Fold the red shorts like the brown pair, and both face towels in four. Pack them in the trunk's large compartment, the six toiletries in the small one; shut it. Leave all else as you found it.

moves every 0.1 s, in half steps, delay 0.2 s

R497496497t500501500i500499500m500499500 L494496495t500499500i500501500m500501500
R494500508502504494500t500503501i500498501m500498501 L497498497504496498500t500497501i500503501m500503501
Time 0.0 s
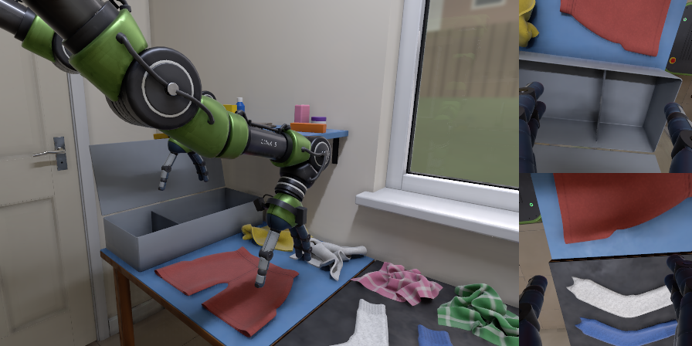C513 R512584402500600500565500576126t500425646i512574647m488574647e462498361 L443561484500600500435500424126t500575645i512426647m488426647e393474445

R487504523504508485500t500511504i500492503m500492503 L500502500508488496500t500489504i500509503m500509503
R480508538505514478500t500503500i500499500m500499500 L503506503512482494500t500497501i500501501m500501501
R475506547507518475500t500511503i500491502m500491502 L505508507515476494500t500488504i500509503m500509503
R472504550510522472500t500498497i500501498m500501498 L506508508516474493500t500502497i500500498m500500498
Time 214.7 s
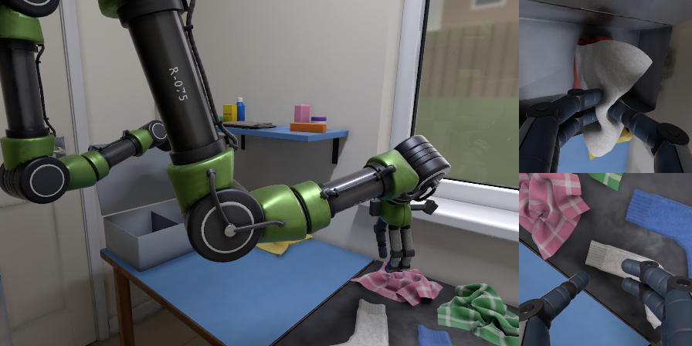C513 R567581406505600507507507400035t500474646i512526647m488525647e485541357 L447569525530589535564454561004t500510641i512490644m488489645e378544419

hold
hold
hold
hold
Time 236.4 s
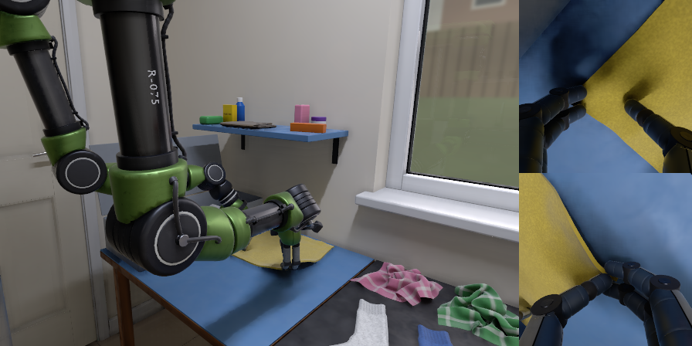C513 R518607447502597524518523404000t500499640i512508645m488501643e465544351 L480613485500600500600500502041t500530646i512472647m488471647e395542433

L498506499
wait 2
Lt500500499m500501500
L498506499
hold
Lt500499500
hold
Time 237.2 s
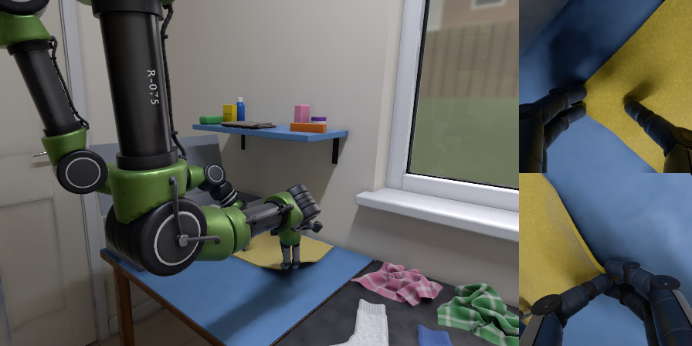C513 R518607447502597524518523404000t500499640i512508645m488501643e465544352 L480614485500600500600500502040t500529645i512472647m488472646e395541433

hold
Lt500497500i500503500m500503500
Lt500488497i500511498m500510498
L500506497t500479493i500517495m500517495
Lt500481493i500517495m500516495
Lt500488497i500511498m500511498
L500502500t500499501i500503501m500503501
L500502500t500504504i500499503m500499503
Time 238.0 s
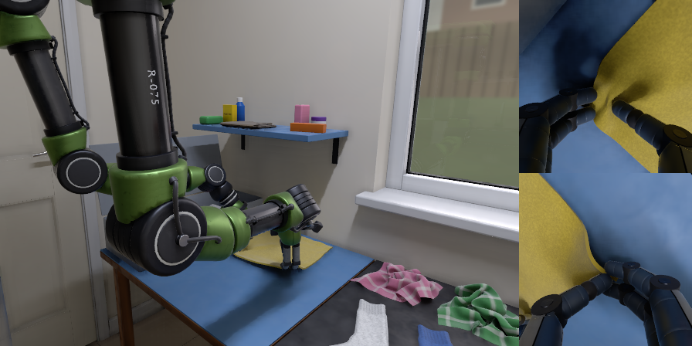C513 R518607447502597524518523404000t500499640i512508645m488501643e465544352 L480614485500600500600500502006t500510639i512487642m488487642e395542433

L500504500t500505504
L498506499t500505503i500497502m500497502
hold
Lt500504502i500497502m500497502
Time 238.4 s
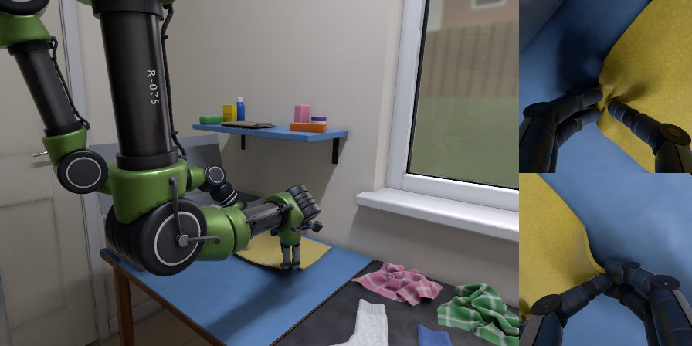C513 R518607447502597524518523404000t500499640i512508645m488501643e465543351 L481614485500600500600500502007t500512642i512489644m488488644e395541434

hold
Lt500505502i500496502m500496502
L498508499t500507502i500493502m500494502
L498506499t500509502i500490502m500491502
Lt500510502i500490502m500490502
Lt500509502i500490502m500489502
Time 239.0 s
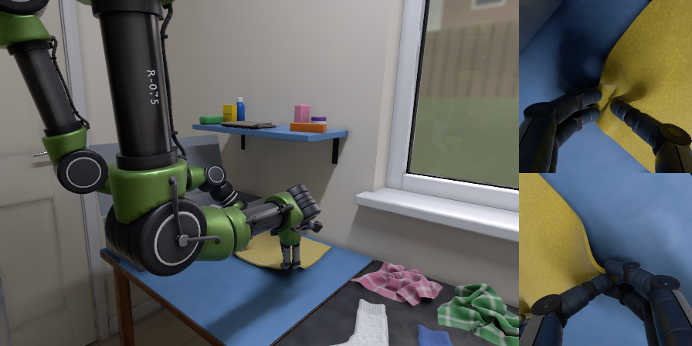C513 R518607447502597524518523404000t500499640i512508645m488501643e465544352 L481614485500600500600499502012t500515644i512487645m488487645e395541434

Lt500508502i500490502m500490502
Lt500507502i500491502m500491502
Li500492502m500492502
L496508499t500499500i500500501m500500501
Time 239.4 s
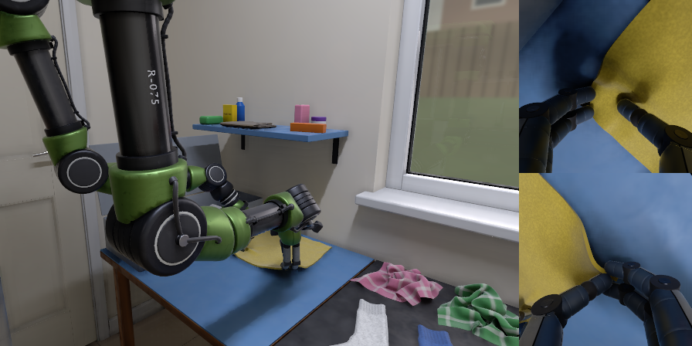C513 R518607447502597524518523404000t500499640i512508645m488501643e465544352 L481614485501600500600499502027t500523645i512479646m488479646e395541434

Lt500491498i500507499m500507499
L497506497t500483494i500513497m500513497
L497506497t500481492i500515495m500515495
Lt500484494i500514496m500513496
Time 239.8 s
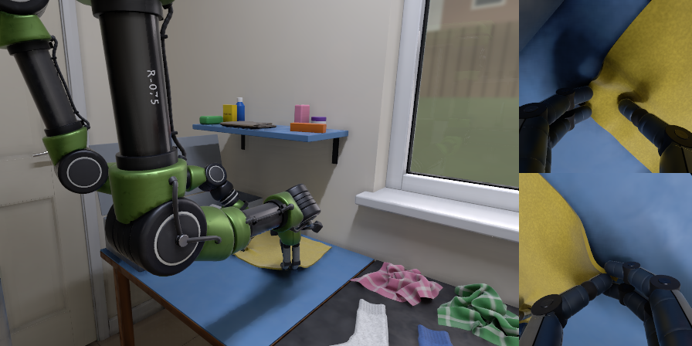C513 R518607447502597524518523404000t500499640i512508645m488501643e465544352 L481614485500600500600500502018t500517644i512482645m488482645e395541434

L498504499t500494499i500506499m500506499
Lt500502503i500500502m500500502
L498504499t500504504m500499502
Lt500505503i500497502
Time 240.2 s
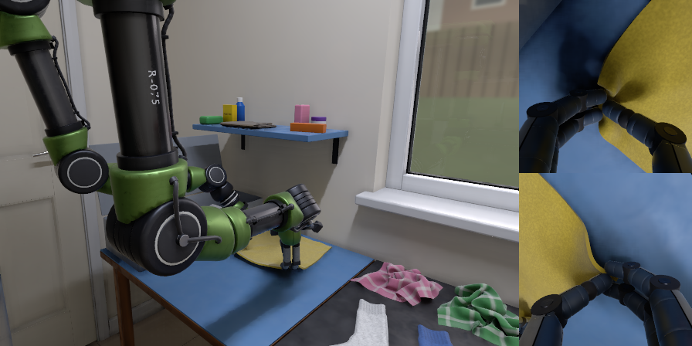C513 R518607447502597524518523404000t500499640i512508645m488501643e465544352 L481614485500600500600500502000t500506640i512493642m488490643e395541434

L500506500t500504503i500497502m500498502
Lt500504502i500496502
L498508499t500505502m500497502
L498508499t500505502i500496502
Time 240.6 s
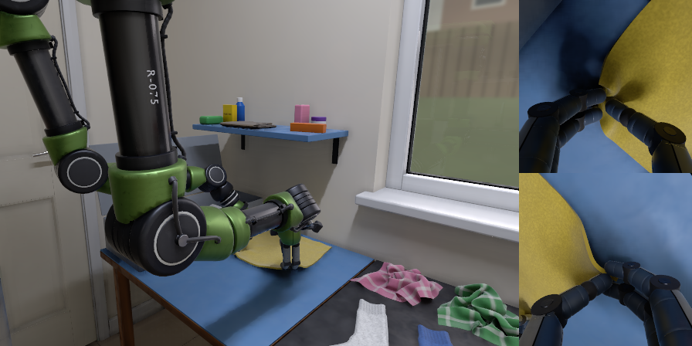C513 R518607447502597524518523404000t500499640i512508645m488501643e465543352 L481614485500600500600500502001t500509643i512491644m488490644e396541434

L498506499t500507502i500494502m500495502
Lt500508502i500492502m500493502
Lt500508502i500491502m500493502
Lt500508502i500492502m500492502
Lt500508502i500492502m500492502
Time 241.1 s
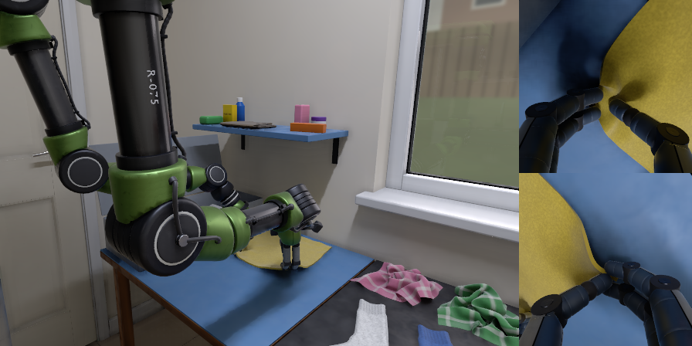C513 R518607447502597524518523404000t500499640i512508645m488501643e465544352 L482614485500600500600500502008t500513644i512488645m488488645e396541434

Lt500501501i500499501m500499501
L497506497t500495499i500504500m500504500
Lt500488496i500509498m500509498
L497508497t500483493i500513496m500513496
Lt500484492i500512495m500513495
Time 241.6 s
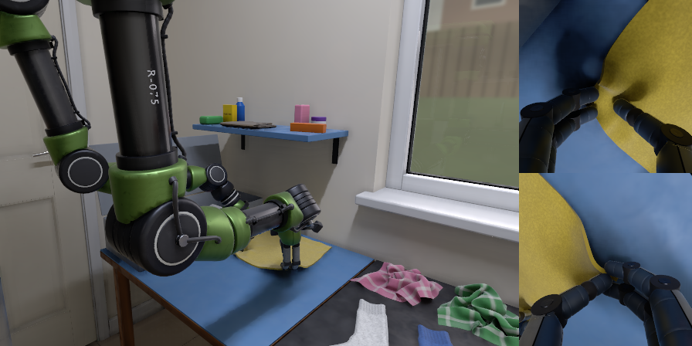C513 R518607447502597524518523404000t500499640i512508645m488501643e465544352 L482614485500600500600500502012t500515644i512486645m488486645e396541434

Lt500492497i500507498m500507498
Lt500499501i500502500m500501500
L498504499t500502503i500499502m500499502
Lt500504503i500498502m500497502
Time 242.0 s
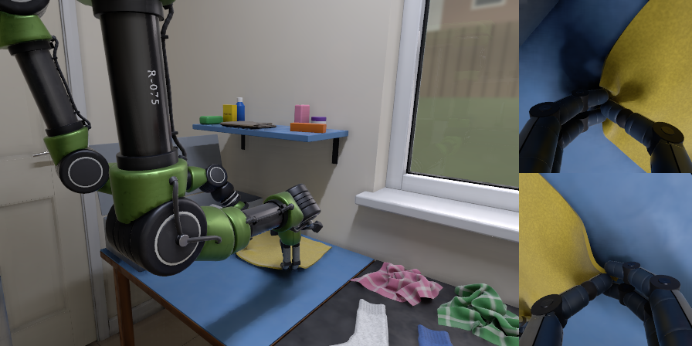C513 R518607447502597524518523404000t500499640i512508645m488501643e465544352 L482614485500600500600500502000t500504641i512494643m488495643e396541434

L498506499t500505503i500497502m500497502
L498508499m500497502
Lt500505503i500497502m500497502
Li500497502m500496502
L497506497t500506502i500496502m500495502
Lt500506503i500495503m500495503
L498508499t500507503i500494503m500494503
Lt500502501i500498501m500498501
L497508497t500493497i500505498m500505498
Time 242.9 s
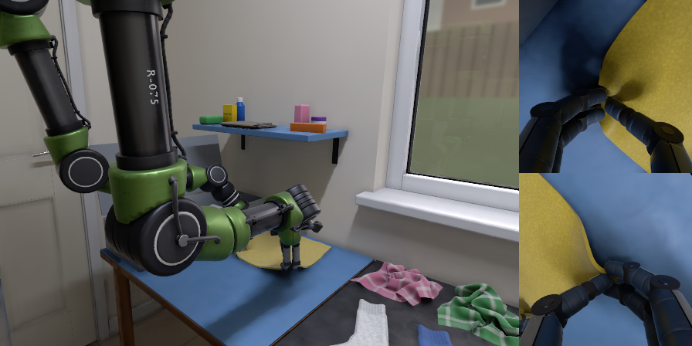C513 R518607447502597524518523404000t500499640i512508645m488501643e465544352 L482614485501600500600499502000t500509644i512492645m488492645e396541434

L497508497t500486493i500511496m500510496
L497506497t500486493i500511496m500511496
Lt500482490i500515493m500514494
L498504499t500480488i500516492m500516492
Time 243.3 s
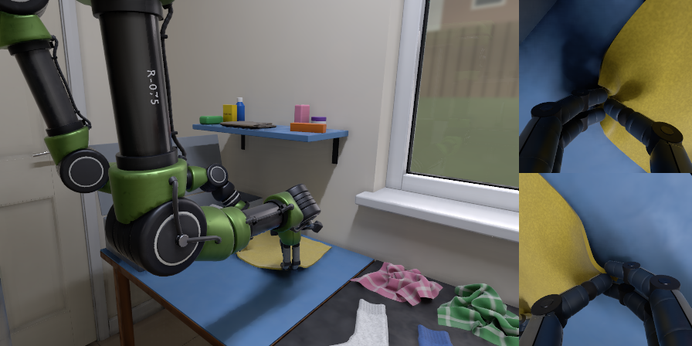C513 R518607447502597524518523404000t500499640i512508645m488501643e465544352 L482614485500600500600500502000t500505642i512494644m488495644e396541434

L498506499i500516492
Lt500481488i500516491m500516492
hold
L497508497
hold
Li500516492
hold
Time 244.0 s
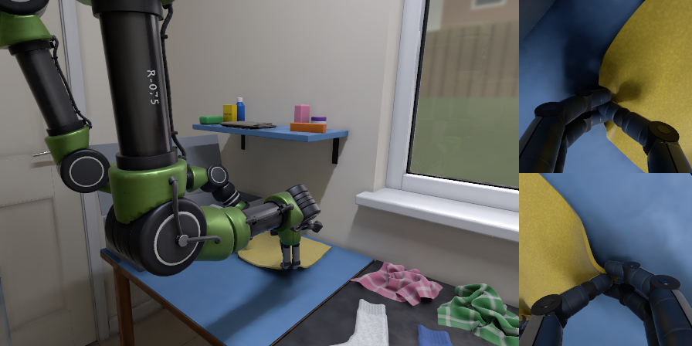C513 R518607447502597524518523404000t500499640i512508645m488501643e465544352 L482614485500600500600500502000t500502641i512497643m488498643e397541434

hold
L497496497499502502500
L497484497m500515492
L498472499498500506500t500489494i500509496m500508496
L498466499501500508500t500502501i500498500m500497500
L501468498501500511500t500521505i500481503m500481503
L501476498501500511500t500525505i500480503m500476503
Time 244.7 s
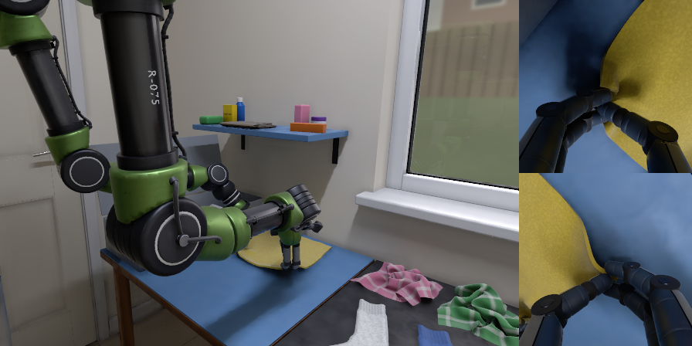C513 R518607447502597524518523404000t500499640i512508645m488501643e465544351 L482612485499600499600501502000t500500640i512498644m488498643e397541434

L503484500500500510500t500525504i500479503
Li500486501m500487501
Li500492500
hold
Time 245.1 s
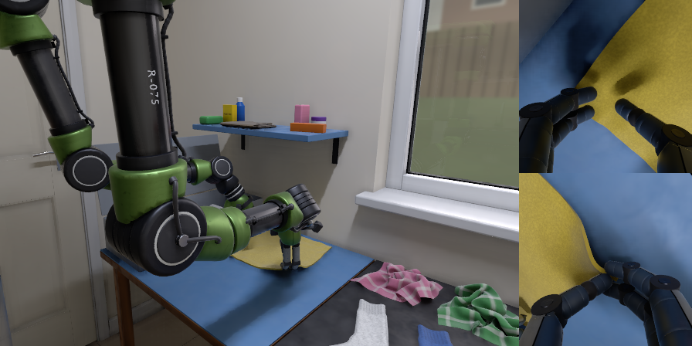C513 R518607447502597524518523404000t500499640i512508645m488501643e465544351 L482609485493600500600507502031t500525645i512478647m488476646e399540435

hold
hold
L491502492501496496500t500502500i500498500m500498500
L484504487501492493500
L480512484501490493500m500498500
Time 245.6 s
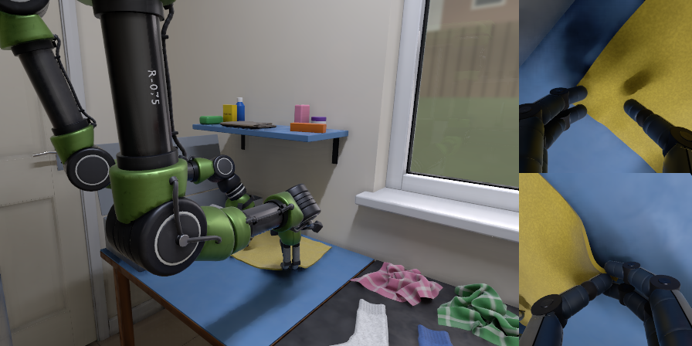C513 R518607447502597524518523404000t500499640i512508645m488501643e465544351 L483608485492600499600508502040t500529645i512472647m488472647e399540436

L481514485501492493500
L486520489
L492520494
L497518497500498500500
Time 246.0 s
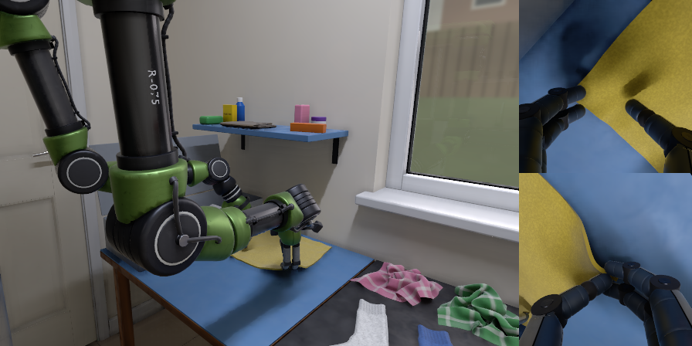C513 R518607447502597524518523404000t500499640i512508645m488501643e465544351 L480610483496600500600504506043t500531645i512470647m488470647e395542432

L498514499
hold
hold
hold
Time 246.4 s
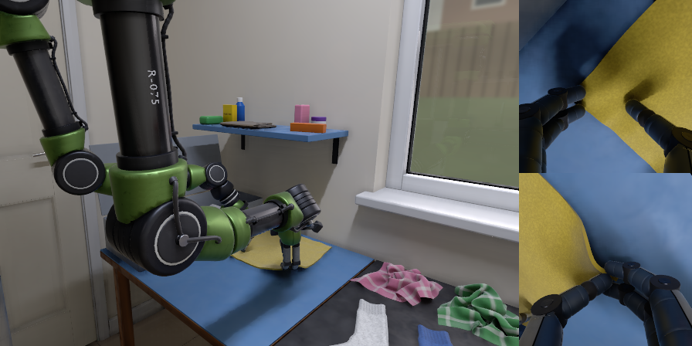C513 R518607447502597524518523404000t500499640i512508645m488501643e465544351 L480613482496600500600504507043t500531645i512470647m488470647e395542432

Lt500501500
hold
hold
L497502497
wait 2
L498502499
L498504499
L498506499
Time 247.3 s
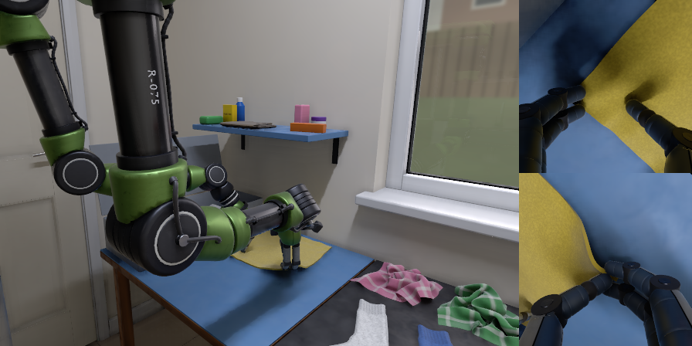C513 R518607447502597524518523404000t500499640i512508645m488501643e465544351 L480613482496600500600504507044t500531645i512470647m488470647e394542432

L498508499
Lt500501501
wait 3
Lt500502501
hold
Lt500503501
hold
hold
Lt500498500i500502500m500502500
L498508499499500504500t500492498i500506499m500506499
L501508498499500507500t500484495i500512497m500512497
Lt500475491i500519494m500519494
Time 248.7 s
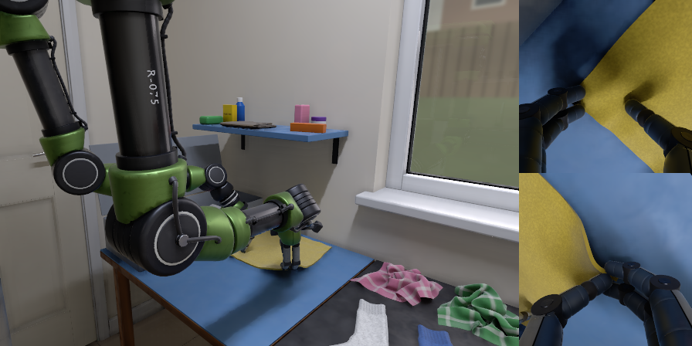C513 R518607447502597524518523404000t500499640i512508645m488501643e465544352 L480614482497600500600503507040t500529645i512471646m488471646e395542432

L501504498t500475489i500521493m500521493
L503502500500500503500t500485494i500514496m500514496
L503502500500500503500t500496501i500506500m500506500
L503504500t500503505i500499503m500500503
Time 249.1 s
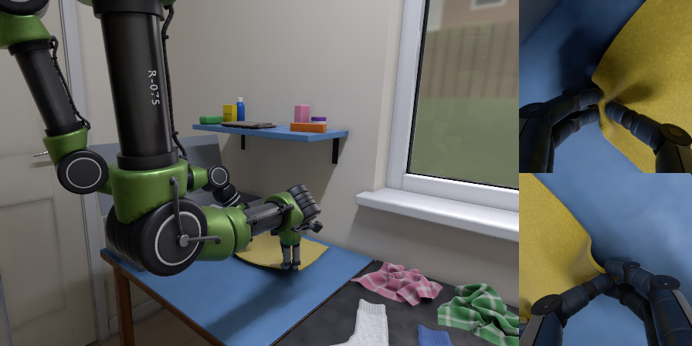C513 R518607447502597524518523404000t500499640i512508645m488501643e465544351 L480615482494600499600506507000t500505636i512491641m488489641e396541433

L503506500t500504504i500498502m500499502
L503508500500500503500t500509505i500495503m500496502
Lt500512505i500493503m500493503
L501510498t500512505i500492503m500493503
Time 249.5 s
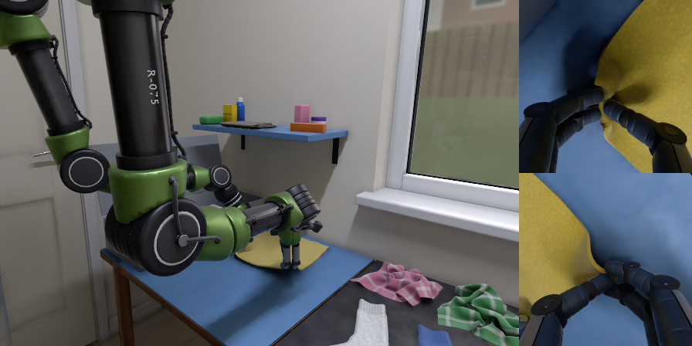C513 R518607447502597524518523404000t500499640i512508645m488501643e465543351 L481615482493600500599507507000t500507640i512490643m488489643e397541434

L501510498t500510505i500495503m500495503
L501510498500500503500t500510505i500495503m500496503
L501510498t500504502i500499501m500499501
L501510498499500504500t500493498i500508498m500508498
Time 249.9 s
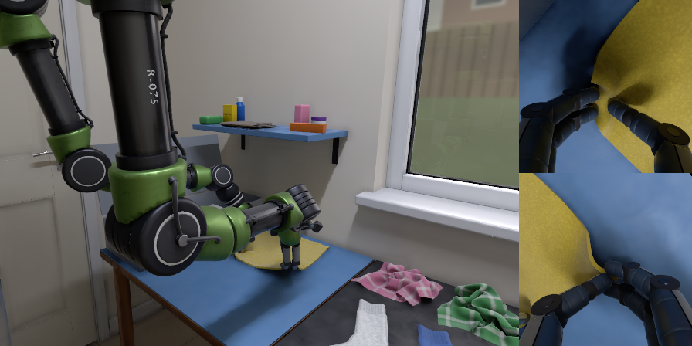C513 R518607447502597524518523404000t500499640i512508645m488501643e465543352 L482614483492600500599508507010t500511643i512485646m488485646e398541434

Lt500484493i500516494m500516494
Lt500486494i500514495m500514495
L497506497t500493498i500508498m500508498
Lt500500501i500503500m500502500
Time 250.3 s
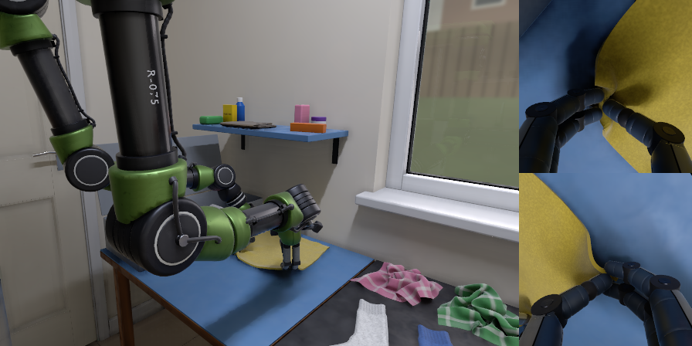C513 R518607447502597524518523404000t500499640i512508645m488501643e465544352 L482615483490600499599510507000t500503640i512492643m488494643e400540435

Lt500503502i500500501m500499501
Lt500504503m500498502
Lt500505503i500498502m500497502
L500504497499500492500t500505503i500497502m500497502
L500502497500500477500t500508503i500495502m500494502
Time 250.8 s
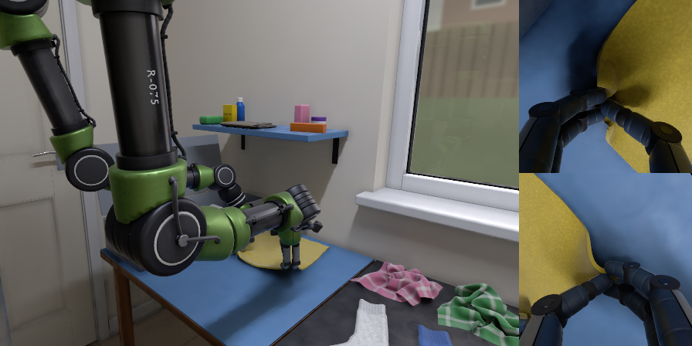C513 R518607447502597524518523404000t500499640i512508645m488501643e465544352 L482614483490600500599510507000t500504641i512493644m488494644e400540435

L503500497501500464500t500513503i500491502m500490502
L504498498501500457500t500514503i500491502m500490502
L504496498501500454500t500515503i500489502m500488502
L504494498501500454500t500512502i500490502m500489502
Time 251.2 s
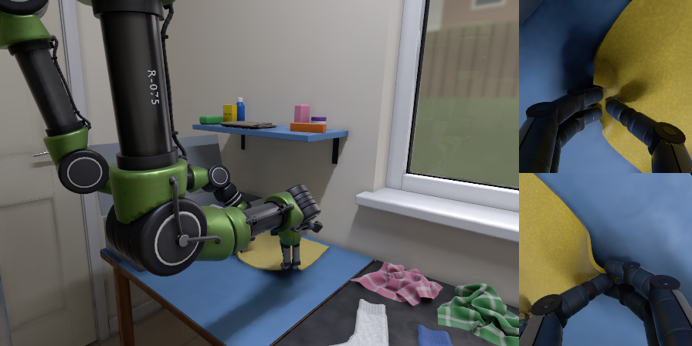C513 R518607447502597524518523404000t500499640i512508645m488501643e465544352 L484614483505600500600495507010t500514644i512487645m488487645e394542432

L504494498501500457500i500488502m500488502
L501496498502500463500t500503500i500490501m500489501
L501498498503500471500t500503500i500488501m500488501
L501498498501500480500t500502500i500490501m500489501
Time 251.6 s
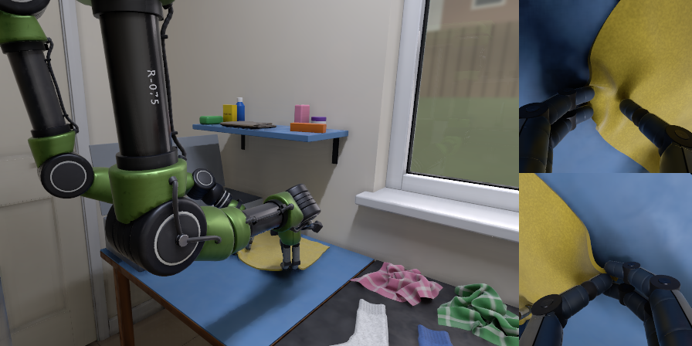C513 R518607447502597524518523404000t500499640i512508645m488501643e465544352 L485612483527596501596473507031t500525646i512477646m488477646e388543428

L503500500502498488500t500504500i500488501m500488501
L503502500501498496500m500489501
L506504499499500504500t500503500i500490501m500490501
L506506499500500513500
